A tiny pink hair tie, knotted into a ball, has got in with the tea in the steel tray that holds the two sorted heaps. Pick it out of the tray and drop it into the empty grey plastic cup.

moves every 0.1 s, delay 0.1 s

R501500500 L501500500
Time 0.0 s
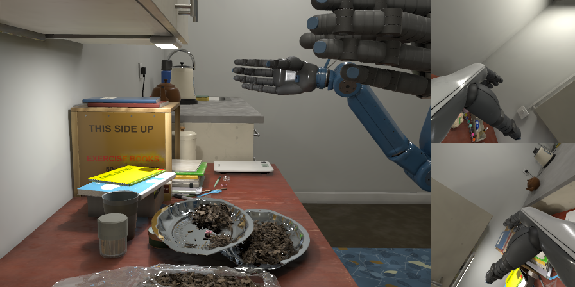C508 R525489555410492457456500590136t521485675i530648677m506649678r482650673l460647646e671571578 L530482376401498514513511599136t521515675i530352677m506351678r482350673l460353646e670570388

Ri499500500m500497500
Ri497500500m500473498r500485502l500497502
Ri494500500m501438479r501441491l502469509
Ri493500499m502425446r502417458l509424494
Rm503449441r503434425l510416453
Rm502480460r502472437l506450436
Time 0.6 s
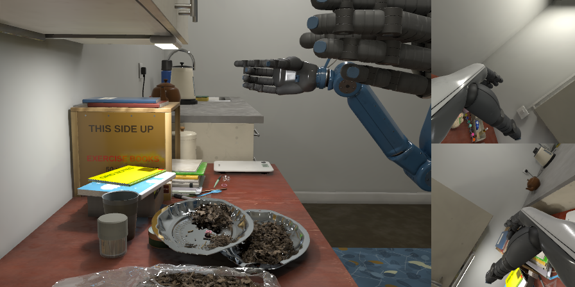C508 R525489555410492456456500590108t521484675i524647677m507581651r483584658l464604654e671571578 L530482376401498514513511599136t521515675i530352677m506351678r482350673l460353646e670570388

Rm501496486r501496470l501489454
Rm500499491l500502481
Ri500501500r500500497
R500502497503497500500t500503501i500498500l501501496
R498504491507494499500t500507501i500494500
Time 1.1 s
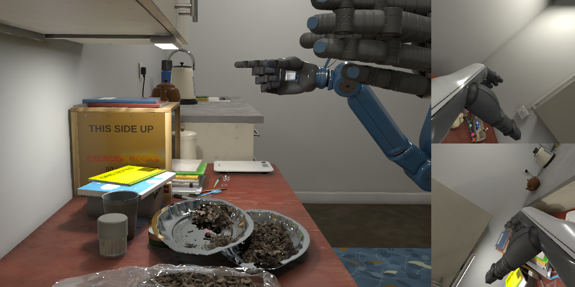C508 R525489555410492457456500590097t521484675i522643678m509562607r485557595l469555587e671571578 L530482376401498514513511599136t521515675i530352677m506351678r482350673l460353646e670570388

R494507482511491498500t500510501i500492500
R491510472512489497500t500510500i500491500e487485539
R490514465513488497500t500510500i500491500e483483538
R489516462514487497500t500510500i500490500e480482536
R489517461515487497500t500510500i500490500e477480535
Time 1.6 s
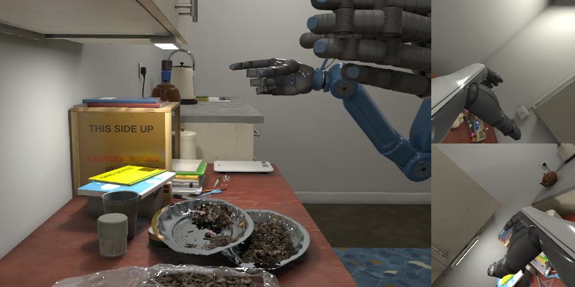C508 R522493543418504443443487581076t522499677i522630678m509562606r485557593l470556585e666566594 L530482376401498513513511599136t521515675i530352677m506351678r482350673l460353646e670570388

R489518462515487497500t500510500i500490500e474477534
R489520462515486497500t499510500i499490500
R488521463515486496500t499511500i499489494
R489521463515486496500t500510497i500489487
R489521463515486496500t501510492i502491483e464471524
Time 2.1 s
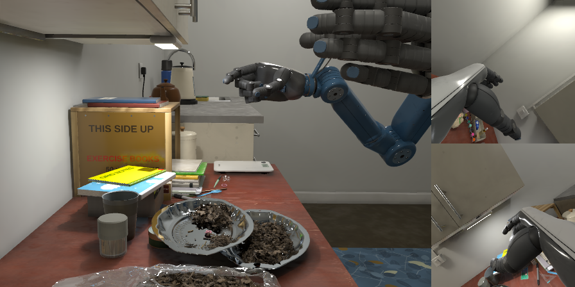C508 R515504522433525430426471561051t521515677i521612676m509562606r485557593l470556585e653556608 L530482376401498513513511599136t521515675i530352677m506351678r482350673l460353646e670570388

R489523463515487497500t501510484i502492485e462470520
R489524464514487497500t501507486i502492492e461470516
R489525464514487496500i501491497e460471511
R489524464515486496500t501504493i501495500e459471507
R490524465515487497500t501507495i501495500e460471502
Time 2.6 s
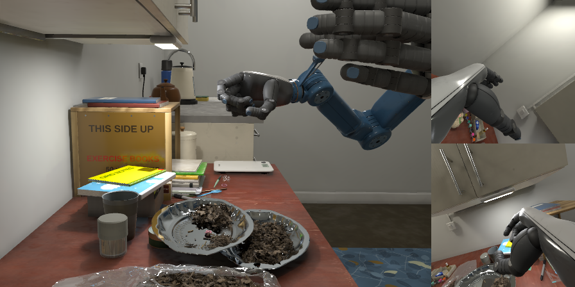C508 R510517502452547426413464534028t523530660i524596656m509562606r485557593l470556585e634543615 L530482376401498513513511599136t521515675i530352677m506351678r482350673l460353646e670570388

R490526466514487497500t501509497i500495500e461473498
R490527466514488497500t501509499i500496500e462475493
R490528466513489496500t501504500
R490527466513491496500t500502500
R491528466512492496500t500502500
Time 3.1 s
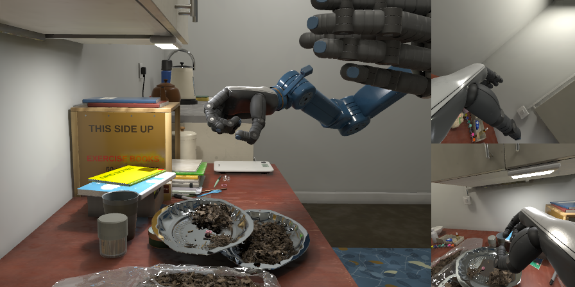C508 R504532485470567432407464505014t524541655i525591657m509561606r485557593l470556585e615530612 L530482376401498513513511599136t521515675i530352677m506351678r482350673l460353646e670570388

R491529466513494495500t500498500
R491531467513496494500t501503498i501495498m500500498r500501499l500500499
R492530468514497493500t500501500i500499500m500501500r500501500l501500500e467486465
R492530470515498492500t500503499i500497499m500501500e468485463
R493526474515500492500t500501501i500502501r500500501e471486462
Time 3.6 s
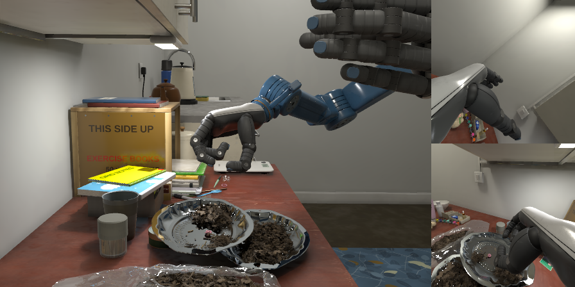C508 R500549468485583446404475489011t525543654i525588656m509561604r486557593l470556584e598524598 L530482376401498513513511599136t521515675i530352677m506351678r482350673l460353646e670570388

R495523479514500493500i500501500m500500501
R497516484513500494500
R498510489512500494500
R499505494508500496500
R500502498504500498500
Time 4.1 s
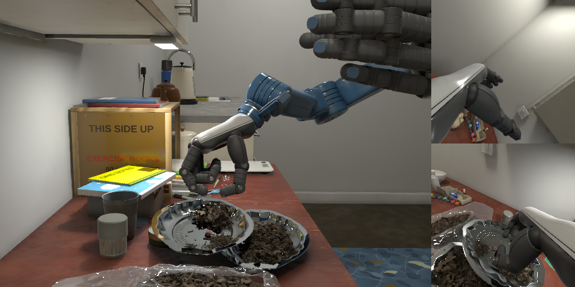C508 R497560459497594467402492484011t525544655i525590656m509562606r486557594l470556585e586517581 L530482376401498513513511599136t521515675i530352677m506351678r482350673l460353646e670570388

hold
hold
hold
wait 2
R501501501
hold
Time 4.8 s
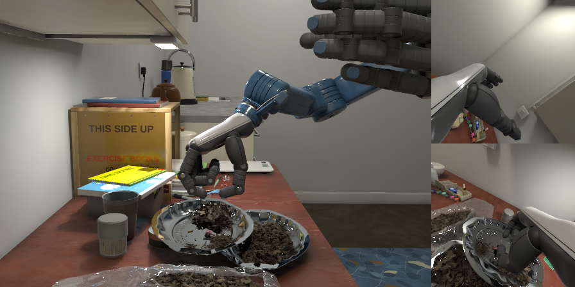C508 R497561459499595470402494484011t525544655i525590656m509562606r486557594l470556585e585516578 L530482376401498514513511599136t521515675i530352677m506351678r482350673l460353646e670570388

hold
hold
R500506499
R498513497
R497519496
R496521496
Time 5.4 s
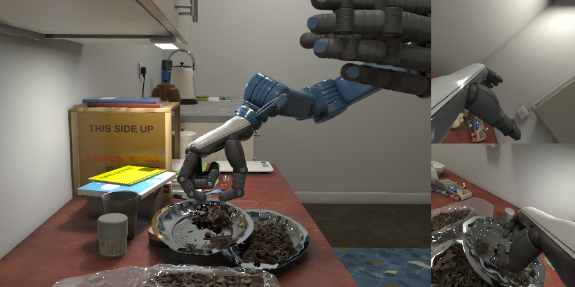C508 R497563458499595470402494483011t525544655i525590656m509562606r486557594l470556585e585517578 L530482376401498514513511599136t521515675i530352677m506351678r482350673l460353646e670570388

R497522497e502506493
R498523498e503506495
R499520499
R500518499
R500512500
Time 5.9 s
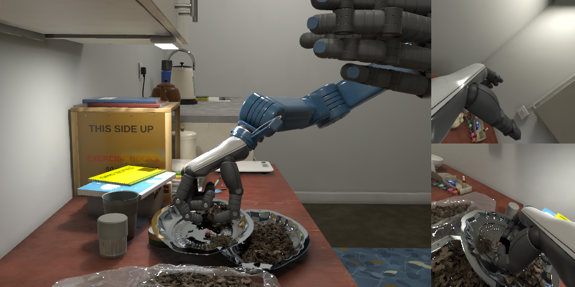C508 R495575456500596470402495483011t525544655i525590656m509562606r486557594l470556585e586521574 L530482376401498514513511599136t521515675i530352677m506351678r482350673l460353646e671570388

R501508500t500502500i500498500
R501504501t500505500i500495500
R501503500
Rt500503500i501495500
Rt500502500i501495500
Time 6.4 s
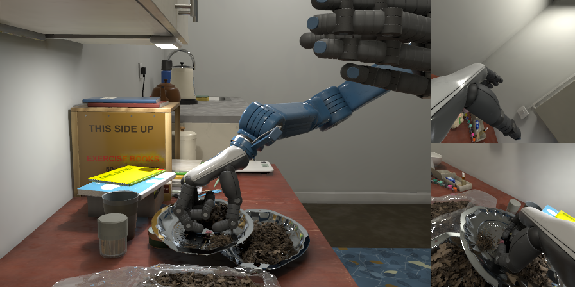C508 R494579456499595470402494484005t525548655i525586657m509562606r486557594l470556585e587522573 L530482376401498514513511599136t521515675i530352677m506351678r482350673l460353646e671570388

Rt500502500i501495500
Rt500503500i500495500
Rt500503500i500495500
Rt500499500i500499500
Rt500501498i500498498m500500498r500500499l500500499
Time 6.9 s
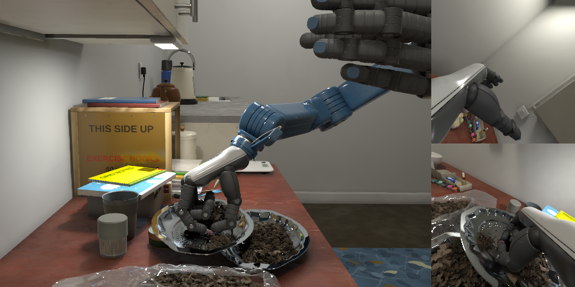C508 R495579456499595470402494484000t525551655i526580657m509562606r486557594l470556585e587523573 L530482376401498514513511599136t521515675i530352677m506351678r482350673l460353646e671570388

Rt500503498i500497497m500500496r500500496l500500496
R501500501t500504498i500496498m500500495r500500496
R501499501t500504499m500500495r500500496l501501496
R501498501m500500495r500500496l501501496
R501498500t500502500i500498500m500500496r500501496
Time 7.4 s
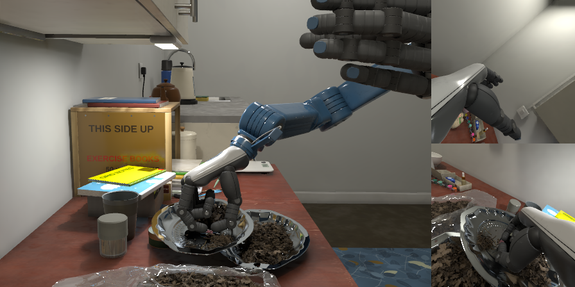C508 R495579456499595470402494484000t525551654i526579656m509562601r486557590l470556581e587523573 L530482376401498514513511599136t521515675i530352677m506351678r482350673l460353646e671570388

R500497500i500498499m500501497l500501497
R500496500t500503499r500502498
R501493500i500497499m500500499
R501491501
R500486501498500501500
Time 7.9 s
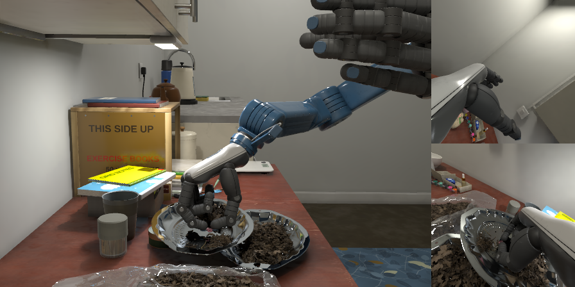C508 R495577456499595470402494484000t524551655i526578657m509563595r486559585l469558576e587522573 L530482376401498514513511599136t521515675i530352677m506351678r482350673l460353646e671570388

R499481502496501502500
R498477502494501502500e501497511
R497477503492501503500e502498513
R494480504490501503500t501504498m500500499
R493484504490501503500
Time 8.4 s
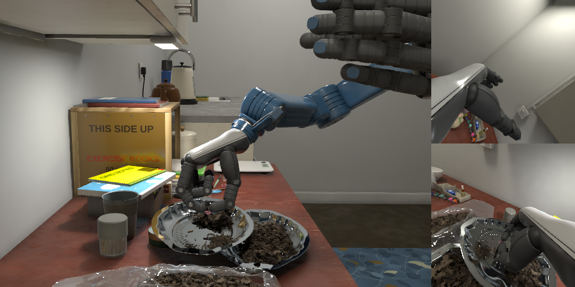C508 R493566456495593463402489486000t524551655i526578657m509562595r486559584l469558576e587521578 L530482376401498514513511599136t521515675i530352677m506351678r482350673l460353646e670570388

R495491503i501497498r499501499
R499498501498500501500t500505498i501496498m500501498r499501498l500501498
Rt500504498i501497498m500501497r500501497
Rt500503499i500498499m500500499r500501499l501500499
Rm500499501r500500501l501499501
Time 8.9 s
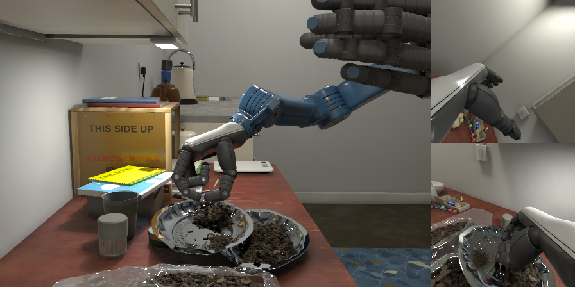C508 R491562457493589455402485487000t525551654i526578657m509563592r486560582l469559575e589522581 L530482376401498514513511599136t521515675i530352677m506351678r482350673l460353646e670570388

Rm500499502
Rm500500502
hold
hold
R493493503496501501500
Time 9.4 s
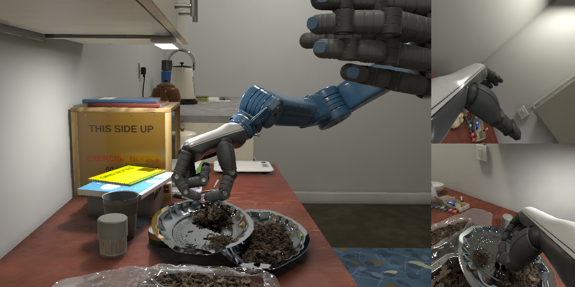C508 R491562457492589455402485488000t525551655i526578657m509562594r486559584l469558576e589522581 L530482376401498514513511599136t521515675i530352677m506351678r482350673l460353646e670570388

R484485505493501502500m500500501r500500501l501500501
R472481509492501503500m500500502r500499502l501500502
R462482511492501504500
R456487513492501503500e490487495
R453492513493501503500i501497499r500500499e488485491
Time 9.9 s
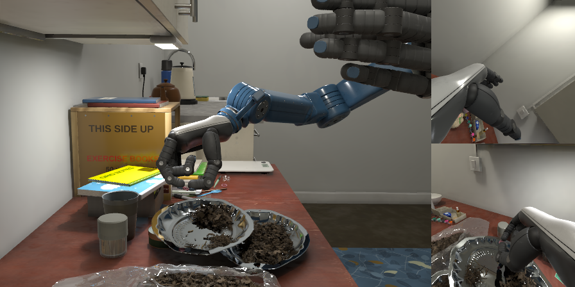C508 R480555459489584446402481490000t525551655i526578657m509562596r486559585l470557577e588520581 L530482376401498514513511599136t521515675i530352677m506351678r482350673l460353646e670570388

R452497514494502503500t500504498m500500499l500500499e487486486
R453502513495502503500i500496498m500500498r500501498l500500498e487487481
R459505512496502503500t500505498i500496498m500501497r500501497l500501498e488487481
R466507510m500501497l500501498e489488480
R476507508
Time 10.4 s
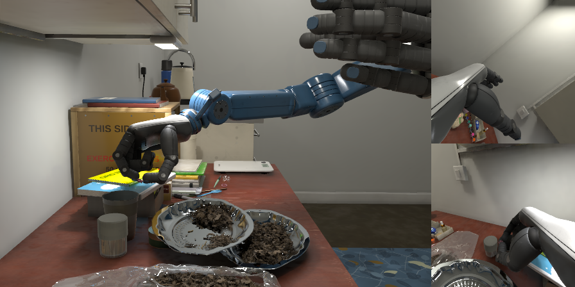C508 R456553465486577438403477493000t524551655i526578657m509563594r486559583l469558576e581511574 L529482376401498513513511599136t521515675i530352677m506351678r482350673l460353646e670570388

R484505505499501501500r499501499
R492504503
hold
hold
Rt500503499
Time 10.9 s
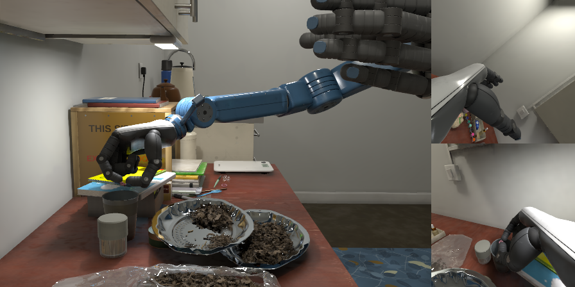C508 R448556467485576437403476494000t524552655i526578657m510563592r485560582l469559574e578509568 L530482376401498514513511599136t521515675i530352677m506351678r482350673l460353646e670570388

Rt500502499i500498499m500500501r500500501l501500501
R501499500t500501500i500499500r500500501l501500500
R501498500t500500499i500501500m500500499r500500499l500500499
R501497500t500499500m500500499r500500499l500500499
Ri500501500
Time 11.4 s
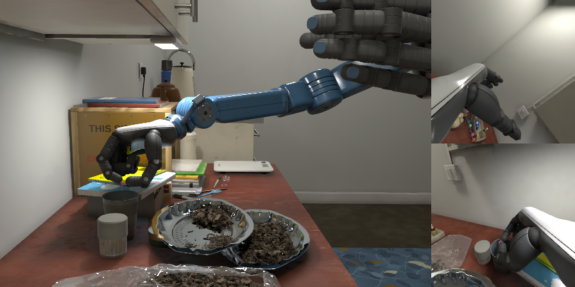C508 R448555467485576437403476494000t524551655i526579657m510563592r486560582l469559575e578509568 L530482376401498514513511599136t521515675i530352677m506351678r482350673l460353646e670570388

R501498501t500498500i500502500
R502496501i499503500m500500503r500499502l500499502
R505490503500501502500t500496500i499506500m499501505r500500505l500500504
R510484506500501503500t500499500i500502500m500497506r500499506l501498507
R520477511500501504500t500497500i500503500m500499505r500500505l501499504
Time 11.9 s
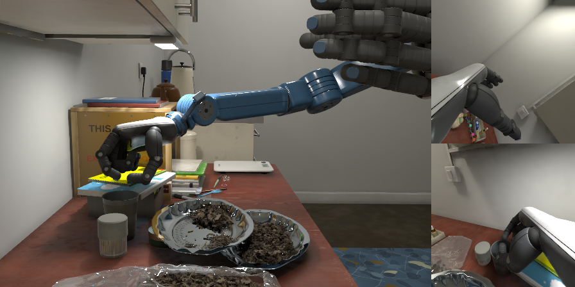C508 R448553467484576437403475495004t524548655i525583657m509563595r486559584l468558576e579509570 L529482376401498514513511599136t521515675i530352677m506351678r482350673l460353646e670570388

R529471516500501504500t500494500i499505499m500501505l500500502
R537473521499501504500t500491500i499509499m499502505r500500503l500500502
R541476523499500504500t500499500i500500499m500500503r500500503
R544482525499500504500t500499500i500501500m500500502l501500502
R545485525499500503500t500497500i500503500m500499502r500499502l501499502e528511542
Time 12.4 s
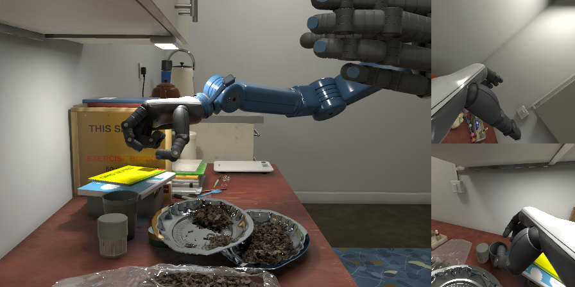C508 R463540477475575438406467498015t524541655i525591656m509563603r486559591l469557582e589517589 L530482376401498514513511598136t521515675i530352677m506351678r482350673l460353646e671570388

R544490524499499503500t500492500i499508500
R540492522500499503500t499490502i499509500m500499502
R531496517500499502500t497490508i498510505r500499501
R521497511499499502500t495490514i498509511
R511500505t498492516i498508515 L501501500
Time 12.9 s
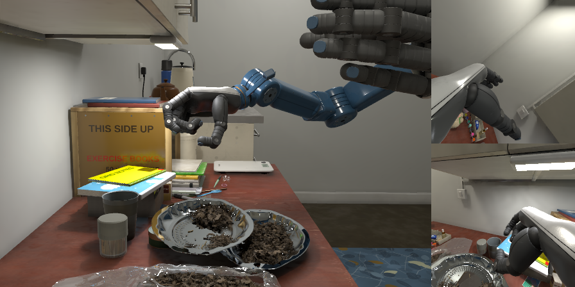C508 R483533489468573439408460500029t523531658i523601658m509562605r486558593l469556584e604524607 L530482376401498514513511598136t521515675i530352677m506351678r482350673l460353646e670570388

Rt501493512i499508515
Rt502497506
Rt502500502
Rt501501501i500500501
Rt501498501
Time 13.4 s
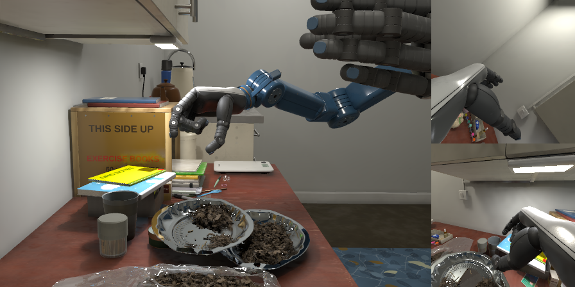C508 R485533490468572438409459500045t522521676i521613678m509562606r486557594l469556584e606524609 L530482376401498514513511599136t521515675i530352677m506351678r482350673l460353646e670570388

Rt499498500
hold
hold
hold
hold
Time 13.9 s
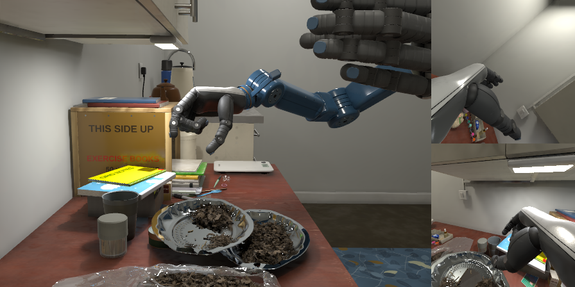C508 R485533490468572438409459499046t522520676i521613678m509562606r486557594l469556584e606524609 L530482376401498514513511599136t521515675i530352677m506351678r482350673l460353646e670570388

hold
hold
hold
hold
hold
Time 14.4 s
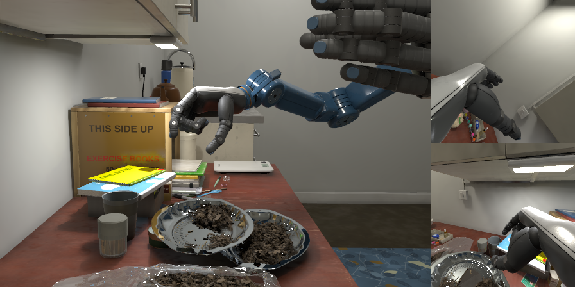C508 R485533490468572438409459499046t522520676i521613678m509562606r486557594l469556584e606524609 L530482376401498514513511599136t521515675i530352677m506351678r482350673l460353646e670570388

done
